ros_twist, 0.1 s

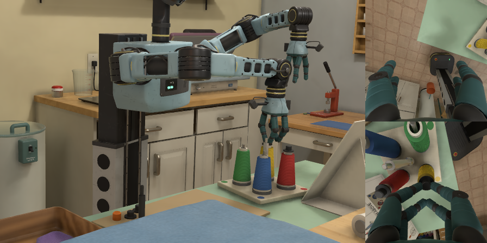R 490 -17 150, 0 -1 -100, -79 62 -1, 11, tips 18 -13 131, 19 15 131, -19 6 128, -19 -5 128. L 448 300 316, 0 0 -100, 0 -100 0, 112, tips 19 66 131, 19 -66 131, -19 -66 131, -19 66 131. Base. Camera 1075 -1655 524, -48 86 -19, 87 49 3

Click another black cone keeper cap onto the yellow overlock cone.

right_twist: {linear: {x: 0.002, y: 0.000, z: 0.038}, angular: {x: 0.00, y: 0.00, z: 0.00}}
right_gripper: {position: 0.000}
right_thumb: {thumb_x: 0.000, thumb_y: 0.000, thumb_z: 0.000}
right_index: {index_x: 0.000, index_y: 0.000, index_z: 0.000}
right_middle: {middle_x: 0.000, middle_y: 0.000, middle_z: 0.000}
right_ring: {ring_x: 0.000, ring_y: 0.000, ring_z: 0.000}
left_twist: {linear: {x: 0.000, y: 0.000, z: 0.000}, angular: {x: 0.00, y: 0.00, z: 0.00}}
left_gripper: {position: 0.112}
left_thumb: {thumb_x: 0.000, thumb_y: 0.000, thumb_z: 0.000}
left_index: {index_x: 0.000, index_y: 0.000, index_z: 0.000}
left_middle: {middle_x: 0.000, middle_y: 0.000, middle_z: 0.000}
left_ring: {ring_x: 0.000, ring_y: 0.000, ring_z: 0.000}
cmd_vel: {linear: {x: 0.000, y: 0.000}, angular: {z: 0.00}}
